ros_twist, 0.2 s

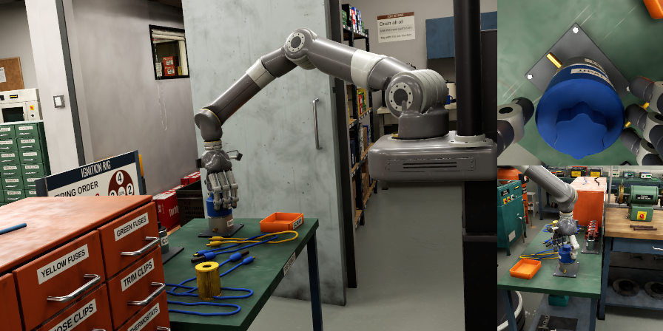R 725 -194 110, 0 0 -100, -72 69 0, 94, tips 0 -60 176, 30 57 178, 0 57 178, -30 57 178. Base. Camera -45 1403 502, 37 -91 -16, -93 -36 -9

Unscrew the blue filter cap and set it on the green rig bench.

twist: {linear: {x: 0.004, y: 0.000, z: -0.001}, angular: {x: 0.00, y: 0.00, z: -1.98}}
gripper: {position: 0.093}
thumb: {thumb_x: 0.000, thumb_y: 0.000, thumb_z: 0.000}
index: {index_x: 0.000, index_y: 0.000, index_z: 0.000}
middle: {middle_x: 0.000, middle_y: 0.000, middle_z: 0.000}
ring: {ring_x: 0.000, ring_y: 0.000, ring_z: 0.000}
cmd_vel: {linear: {x: 0.000, y: 0.000}, angular: {z: 0.00}}
